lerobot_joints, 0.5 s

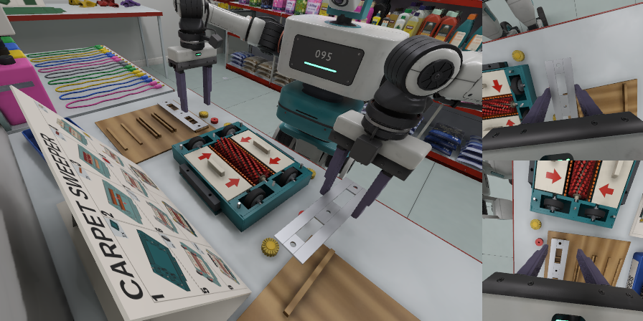R joints 115 59 -100 114 -73 95 -29, 401 -262 103, 0 1 -100, 99 -11 0, 74. L joints 109 48 -96 102 -76 95 43, 454 232 99, 0 0 -100, 17 99 0, 61. Torso joints 230. Base. Camera 821 239 428, -62 -45 -65, -64 77 8
{"right_j1.pos": 115.4, "right_j2.pos": 58.6, "right_j3.pos": -100.3, "right_j4.pos": 113.6, "right_j5.pos": -73.2, "right_j6.pos": 95.0, "right_j7.pos": -29.0, "right_grip.pos": 58, "left_j1.pos": 109.1, "left_j2.pos": 48.3, "left_j3.pos": -96.2, "left_j4.pos": 101.7, "left_j5.pos": -76.1, "left_j6.pos": 95.4, "left_j7.pos": 43.5, "left_grip.pos": 48, "t1.pos": 229.9, "forward.pos": 0.0, "left.pos": 0.0, "turn_left.pos": 0.0}

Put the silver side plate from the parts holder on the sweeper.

{"right_j1.pos": 113.9, "right_j2.pos": 70.3, "right_j3.pos": -103.8, "right_j4.pos": 116.8, "right_j5.pos": -79.1, "right_j6.pos": 94.3, "right_j7.pos": -38.2, "right_grip.pos": 58, "left_j1.pos": 109.0, "left_j2.pos": 48.4, "left_j3.pos": -96.2, "left_j4.pos": 102.0, "left_j5.pos": -76.3, "left_j6.pos": 95.2, "left_j7.pos": 43.6, "left_grip.pos": 40, "t1.pos": 231.9, "forward.pos": 0.0, "left.pos": 0.0, "turn_left.pos": 0.0}
